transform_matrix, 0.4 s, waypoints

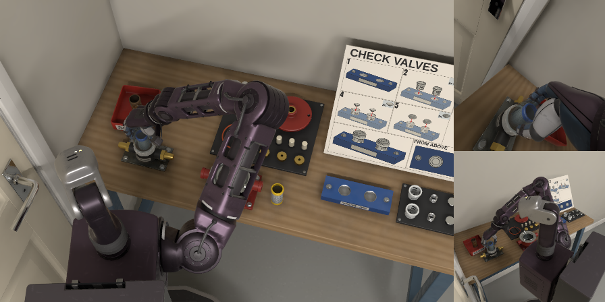R 423 -6 91, 0 0 -100, 38 93 0, 39, tips 11 15 104, 18 67 105, 3 66 105, -11 60 102, -23 62 92. Base. Camera -413 -265 1425, 51 3 -86, -2 -100 -4
matrix: -0.926 0.379 -0.002 0.423 0.379 0.926 0.000 -0.006 0.002 -0.001 -1.000 0.091; gripper: 0.039; thumb: 0.011 0.015 0.104; index: 0.018 0.067 0.105; middle: 0.003 0.066 0.105; ring: -0.011 0.060 0.102; little: -0.023 0.062 0.092
base: 0.000 0.000 0.000

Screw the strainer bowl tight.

matrix: -0.801 0.598 0.000 0.423 0.598 0.801 -0.003 -0.004 -0.002 -0.002 -1.000 0.091; gripper: 0.024; thumb: 0.017 0.051 0.091; index: 0.017 0.044 0.099; middle: 0.004 0.054 0.102; ring: -0.011 0.060 0.103
